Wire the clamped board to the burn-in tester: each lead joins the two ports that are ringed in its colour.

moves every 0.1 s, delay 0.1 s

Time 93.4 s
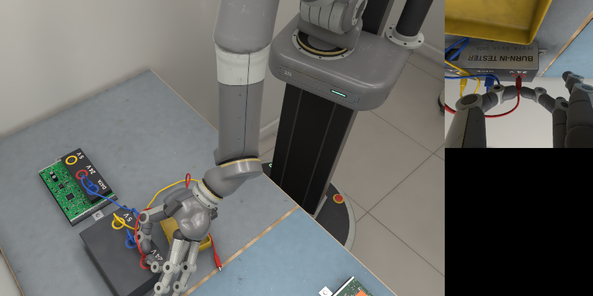C550 R463691336432559455555501417004t500485660i530595677m500512661r470594676e514553384

R500510500
R500508500
R499506499
hold
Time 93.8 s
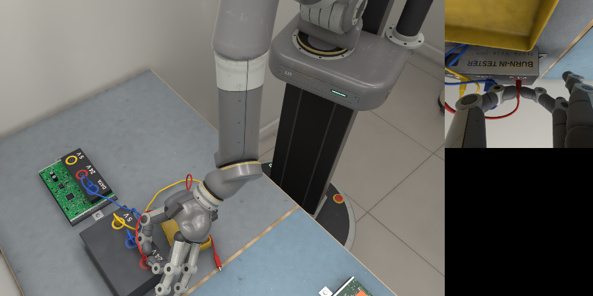C550 R463693336432559455555501417004t500485660i530595677m500512661r470594676e513555383

hold
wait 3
R499502499t500522484i500503498m500467474r500503499
R500500500t500511491i500514492m500482486r500515492
Rt500497496i500517491m500501496r500521487
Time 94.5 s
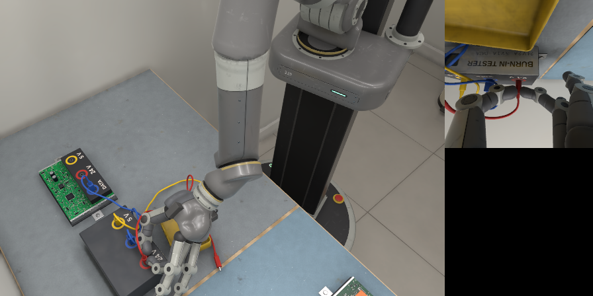C550 R464693336433559456555501417004t500485660i530596676m500512661r470597676e514555383

Rt500492499i500522486m500509499r500521486
R500499500t500491499i500517488m500511500r500515489
Ri500512490m500509501r500509493
Rt500497500m500503500r500506495
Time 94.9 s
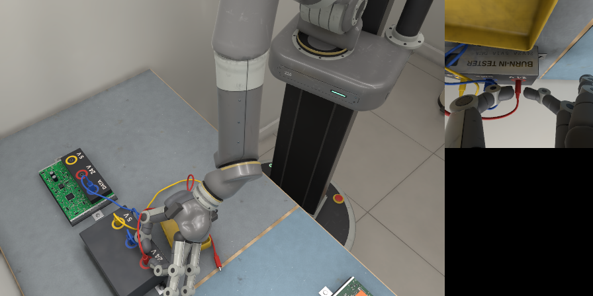C550 R464692336433559455556501417019t500478658i530621660m500520660r470620660e514554383

hold
Rt500501500i500504496
Ri500503497m500499500
R502499500t500495500m500505500
R504498500
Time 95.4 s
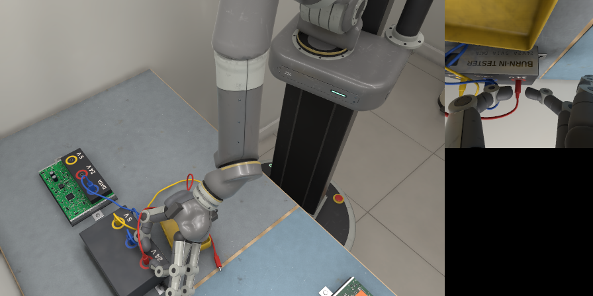C550 R464692336433559456555501417021t500477657i530621661m500521660r470624657e514554383

R509496499i500503497
R515495499t500497500e506495500
R521493498499498500500i500503497
R526492497498495500500i500503497
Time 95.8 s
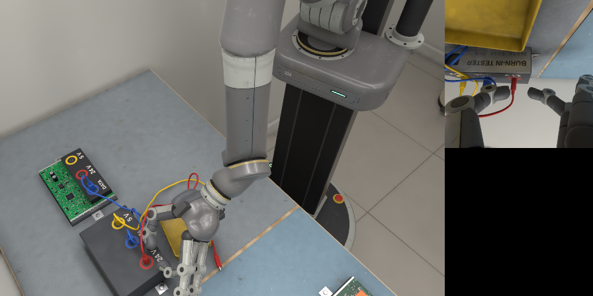C550 R470690335433559454557500418032t500472657i530619662m500526660r470624657e516552383

R528492497496489501500i500503497
R528493497494482502500i500503497
R528494498493476503500i500503497
R528495498493470504500e473510512
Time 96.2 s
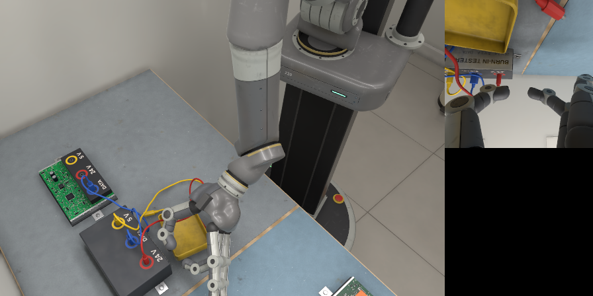C550 R483687334446553435575496434032t500471657i530616664m500527660r470624657e514551385

R529496499496467505500i500505496e475509513
R529497500499467506500i500506495
R529500502504467506500i500506495
R527503506508467506500i500505496
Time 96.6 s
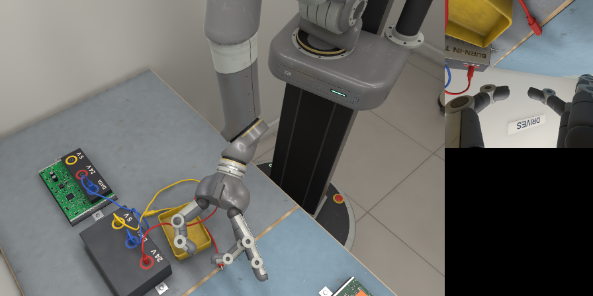C550 R496685333479550416597503477032t500471657i530619662m500527660r470625657e508552389

R520507512512469505500i500505496e518488497
R509513517515472503500i500504496e527492486
R500518517517473501500e531500476
R494522515520474500500i500503497e531510469
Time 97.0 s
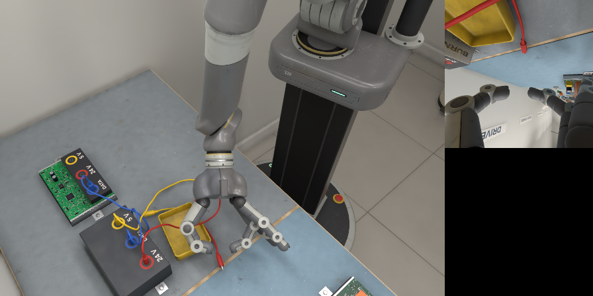C550 R503690339507563423598509516032t500471657i530622660m500527660r470625657e515549387

R491523512521476499500i500505496e525516471
R493521508519478498500e515519476
R494519504517481498500i500503497
R496514500512487499500
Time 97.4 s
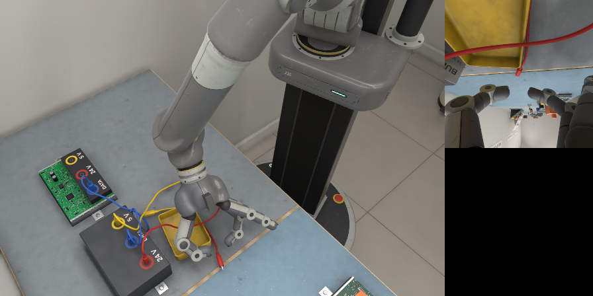C550 R501700344534581453584495553032t500471657i530625657m500527660r470625657e525558373

R498508499507493500500
R499503500503497500500
hold
hold
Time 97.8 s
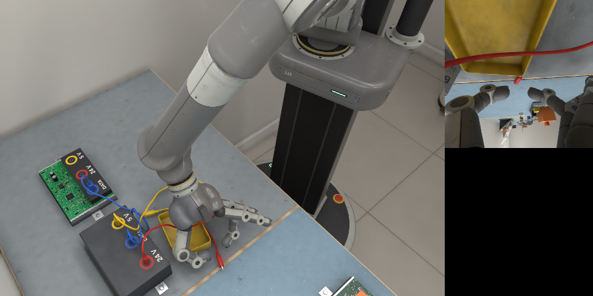C550 R500702344538584461581491558032t500471657i530625656m500527660r470625657e526560371

hold
hold
R502506500t500505500m500495500
R503512500501501500500
R503515501m500495500
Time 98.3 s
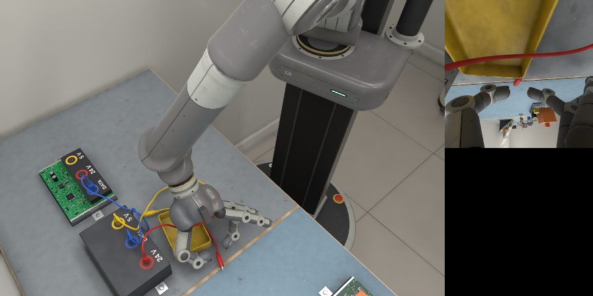C550 R501705344537584461581491558026t500474657i530625656m500523660r470625657e526562370

R502515500500501501500t500503500m500495500
R501513500m500495500
R500509500t500503500m500495500
Rt500503500m500495500
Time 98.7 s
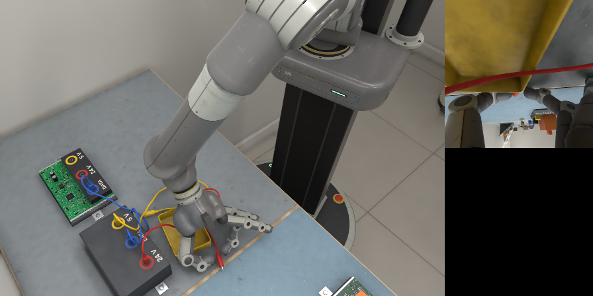C550 R501710344536584460582492557017t500478656i530625656m500518660r470625657e525565369

Rt500502501m500495500
Rt500503501i500499501m500495500
Rt500503501m500501500
Rt500504501m500502500
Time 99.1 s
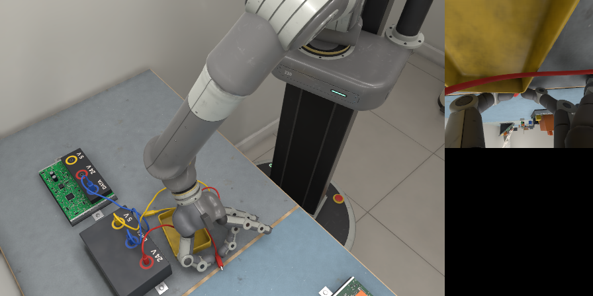C550 R501710344536585460582492557010t500479657i530626656m500513660r470625657e525565369

R502503502501500499500t500504501
R502502502t500504501
Rt500504500
R502501501t500504500
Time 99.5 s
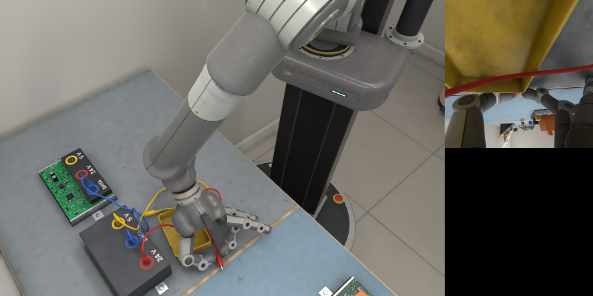C550 R501710344536585461582492557009t500483657i530625657m500515660r470625657e525565369

Rt500499500
Rt500501499i500497502m500495498r500498502
R501499500t500501499i500496504r500496503
R501497500i500495504r500496504
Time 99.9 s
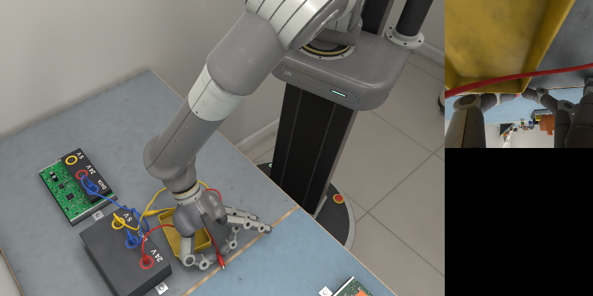C550 R501710344536585461582491557007t500484657i530624658m500514659r470624658e525565369

R500494500t500502499i500495504m500497499r500496504
R500490500t500503499i500498502m500496499r500496504
R500488500t500504498i500501499m500496498
R500489500t500505498i500502498m500494497
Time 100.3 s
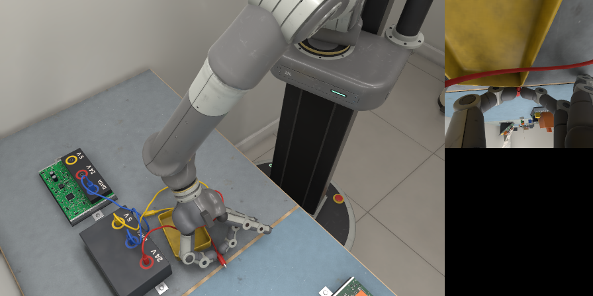C550 R501707344536585461582491557005t500484657i530616664m500513659r470619662e526563370

R500491500i500500499m500493497
R500495500t500506497i500501499m500492496r500498501
Ri500502499m500491496r500498502
Rt500507497i500502498m500490495r500498502
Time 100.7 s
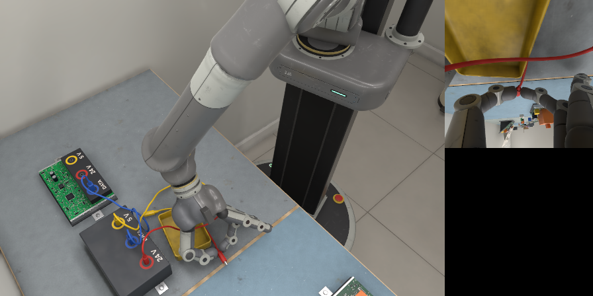C550 R501704344536585461582491557005t500484657i530612667m500513660r470616664e527560371

Rt500507496i500501499r500495503
R500499500t500508496i500499501m500489494r500497502
R500497500i500495504m500488493
R500493501t500509495i500496503m500487493r500503498
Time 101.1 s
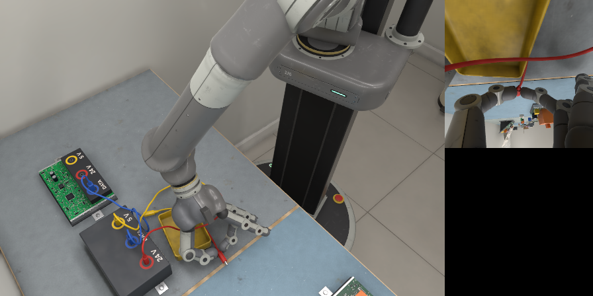C550 R501703344536585461582491557005t500485658i530614666m500513660r470609670e527560371

R499487502500501500500i500499501m500486492r500503498
R497481503500503499500
R494476507501508498500t500510494i500500499m500485492r500500499
R492473510502514496500t500511493i500499501m500484491r500499501
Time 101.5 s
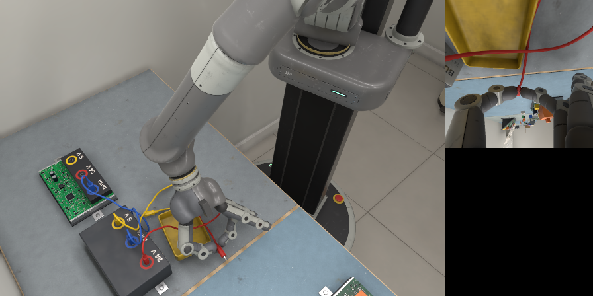C550 R500697345536584460584490554005t500485658i530611668m500513660r470611668e528556373

R490473513503521494500i500497502m500483490
R488475515503527492500t500512493i500495503m500482490e502478519
R487477516502530490500t500512492i500499501m500482489r500503498
R485479517502531490500t500513492i500500499m500481489r500504497
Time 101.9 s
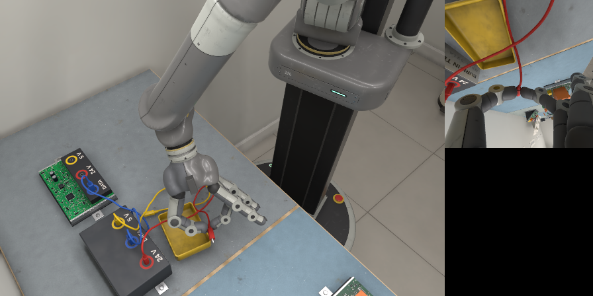C550 R496685351528583452596480521005t500485658i530606671m500513660r470608670e529546381

R483481519502531489500i500502499m500480488r500504497
R483482520501531488500t500514491i500504497r500504497
R482484520500531488500i500507495m500479487
R481486520499531487500m500478486
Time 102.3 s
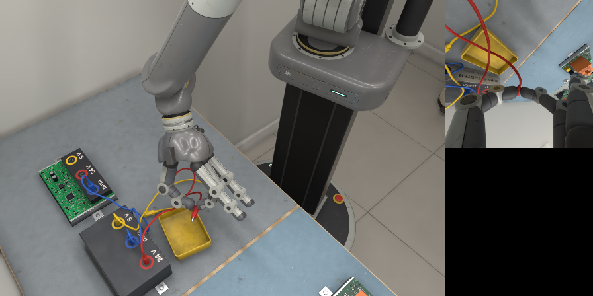C550 R487676360515580442587461469004t500485658i530609670m500513661r470609669e526536394

R480488521498530487500t500515490e492492517
R479489521498529487500m500477485e493494516
R479491520497529486500e491495517
R478492521496530485500t500516489m500476484e490495516
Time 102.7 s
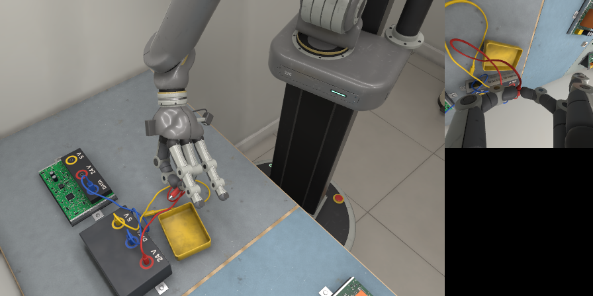C550 R477671369503576435555444437004t500485658i530609669m500513660r470610669e523533402

R477493521496530485500
R477495520495529485500t500517488i500503498m500475483r500503498
R477497520494528485500
R477498520494528485500t500518488m500473482r500502499
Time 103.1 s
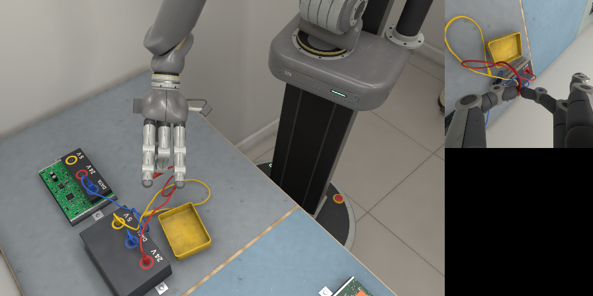C550 R468669377492573432514433427004t500485658i530610669m500513660r470611668e519532407

R476499520493528485500
R476500520492528485500t500519487i500499500m500472481r500499500
R476501519491528484500
R476503519490528484500t500519486i500499500m500471479r500497502
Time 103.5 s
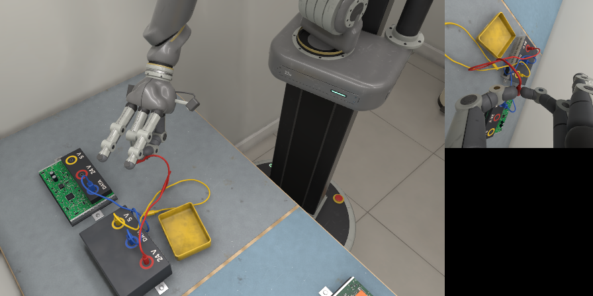C550 R455669386477568430462428442004t500485659i530610668m500513661r470610668e511533415

R476505518490528485500t500520485i500495503m500470478r500493504e484507509
R476506517490527485500i500492505e484508509
R475507517489526485500e483509511
R475508517487527485500t500521484i500495503m500469477r500495503e483510512
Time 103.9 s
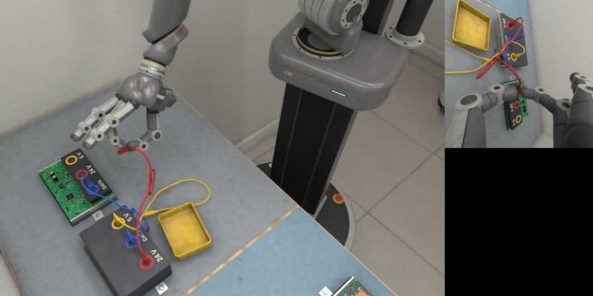C550 R444671394464564432427435477004t500485659i530604672m500513661r470604672e503537420

R475510516487527485500i500497502m500468476r500495503
R476512514486526485500
R476514512485526486500t500522483i500498501m500467475
R477516512485526486500
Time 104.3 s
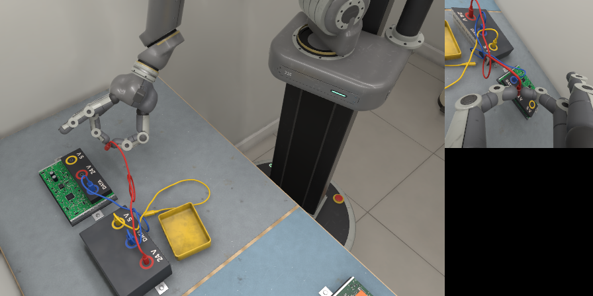C550 R434676399453561436414452517004t500485659i530601674m500513661r470600675e497540424

R478518510485526486500t500523482m500466474r500498500
R480519507484525487500
R483519503485523489500i500498500r500497501e483518507
R488517501487519491500e487516503
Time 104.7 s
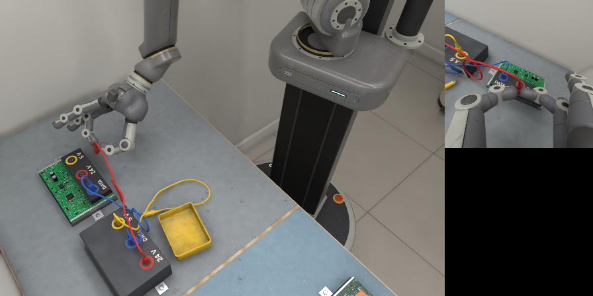C550 R424684403442557442421479558004t500485659i530600675m500513661r470597675e488548430

R494512499491513494500i500497501r500498501e491511502
R497507499495508496500i500497501
R498503499497504498500
Rt500520484i500496502m500470478r500497501
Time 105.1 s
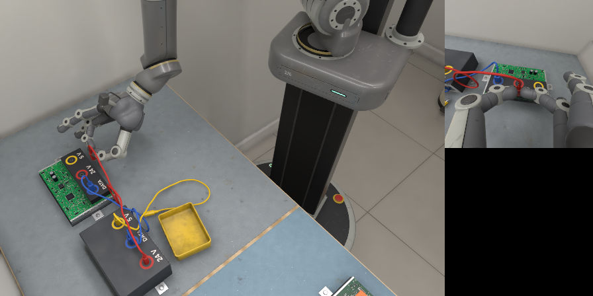C550 R421688403437556446432495573004t500485659i530595676m500513661r470595676e484553432

Rt500517487i500493503m500475483r500492503
R501500500501500500500t500514489i500492503m500479487r500492503
R501500500t500512491i500496501m500483490r500497502
Ri500502499r500502500
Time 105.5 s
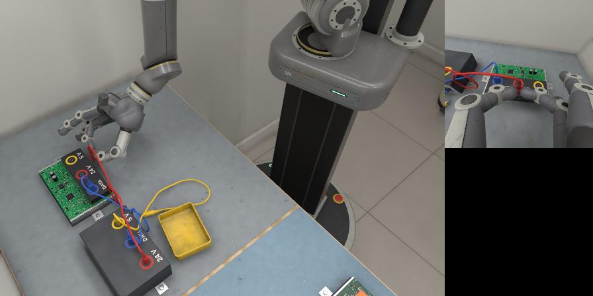C550 R421689403437556446432494573004t500485659i530588679m500513661r470588679e484553431

Ri500505499r500504498
hold
R499500499i500503499r500503498
R496501496500499501500
